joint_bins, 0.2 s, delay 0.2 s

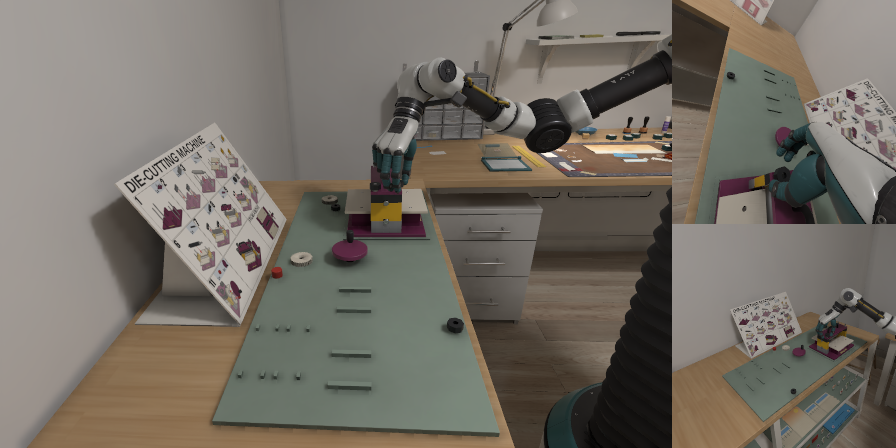R joints 42 38 78 54 -89 -31, 567 -442 146, -1 0 -100, 88 47 -1, 34, tips 14 21 125, 24 69 125, 7 69 125, -10 40 66, -22 39 59. Torso joints 347. Base. Camera 1035 250 455, -37 -82 -44, -90 43 -4

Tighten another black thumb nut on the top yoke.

139 123 112 121 129 120 74 128 130 128 128 128 128 128 128 128 128 128 128 128 128 128 128 128 128 128
